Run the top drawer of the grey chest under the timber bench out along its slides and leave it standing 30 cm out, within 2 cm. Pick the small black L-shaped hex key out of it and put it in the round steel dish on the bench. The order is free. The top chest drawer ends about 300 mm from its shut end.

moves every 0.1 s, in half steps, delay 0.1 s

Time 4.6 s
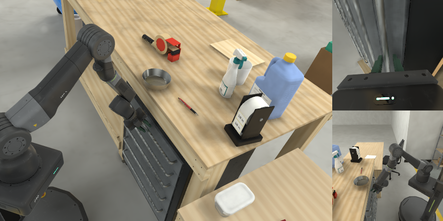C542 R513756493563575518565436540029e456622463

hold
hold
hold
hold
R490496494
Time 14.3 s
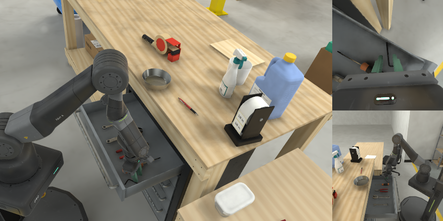C542 R508762420523597489459500409025e477613410

R502540497
R499526497
R501518498
R501510498
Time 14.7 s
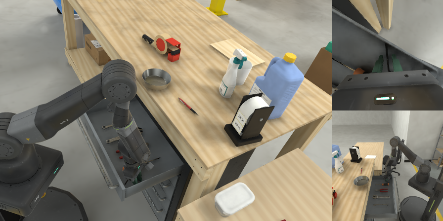C542 R509770419523597489459500409025e484621411

hold
R498502499
hold
R498502499500500500475
R498500499
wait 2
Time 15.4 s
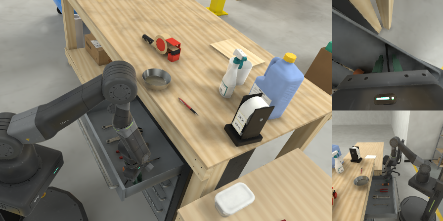C542 R509771419524597489459500409025e484622411

hold
hold
hold
hold
R498484499
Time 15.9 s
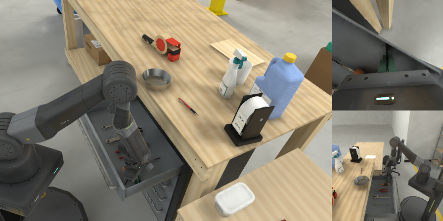C542 R509771419524597489459500409005e484622411

R498466499501498498500
R499446509502492492500
R499434518503484483500
R497432524505478480500
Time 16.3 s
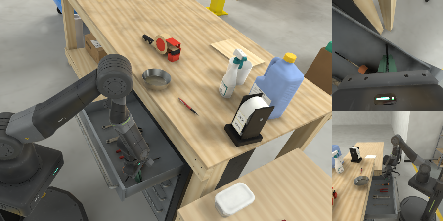C542 R509763420528596491463502407005e480616410

R495438527508474479500
R495440525510472480500
R494442522510472483500
R493456517509478489500
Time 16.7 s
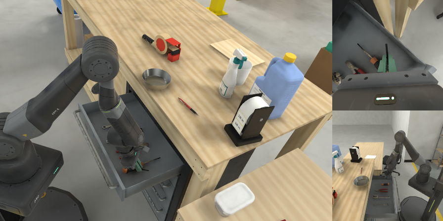C542 R509749426543590504483512402005e470605412

R494470510507484492500e477480500
R493478508505488496500e474486517
R496478507503488495500e476482525
R498476508502490497500
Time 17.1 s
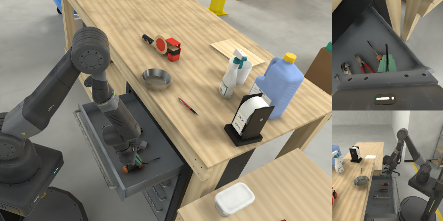C542 R507743428546588514496518402005e463599413

R495466509505486496500
R490452513508476495500
R489438519509468496500
R488432523508466498500
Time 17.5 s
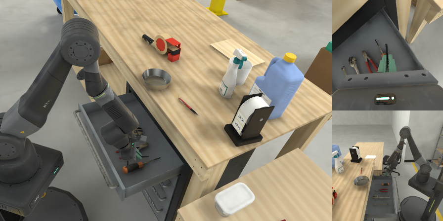C542 R506734431546585525511522403005e457594413

R489428526505466499500
R488426528504464500500
R489422531501464503500
R491420534497464505500
